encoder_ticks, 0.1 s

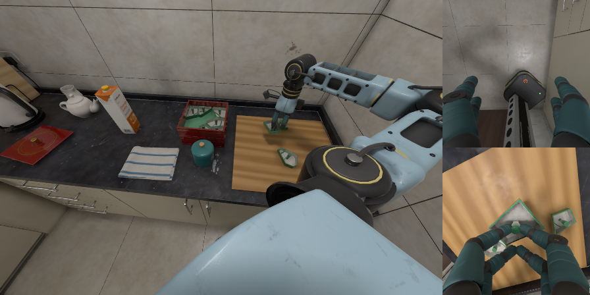R joints 79 110 -81 110 -87 88 -112, 308 -531 878, -1 0 -100, 39 -92 0, 8, tips 19 -13 130, 19 12 131, -19 6 128, -19 -6 128. L joints 113 109 -95 133 -84 107 -23, 288 406 940, 0 0 -100, 67 -74 0, 112, tips 19 66 131, 19 -66 131, -19 -66 131, -19 66 131. Torso joints 606. Base. Head -40 52. Camera 109 -49 1300, 48 -40 -78, -64 -77 0
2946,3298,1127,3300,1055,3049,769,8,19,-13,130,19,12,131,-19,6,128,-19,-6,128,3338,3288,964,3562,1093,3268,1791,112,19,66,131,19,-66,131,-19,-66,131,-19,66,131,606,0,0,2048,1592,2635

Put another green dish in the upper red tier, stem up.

2949,3163,1176,3293,1051,3098,715,0,19,-4,127,19,-2,125,-19,0,125,-19,0,125,3338,3288,964,3562,1093,3268,1791,112,19,66,131,19,-66,131,-19,-66,131,-19,66,131,606,0,0,2048,1593,2635
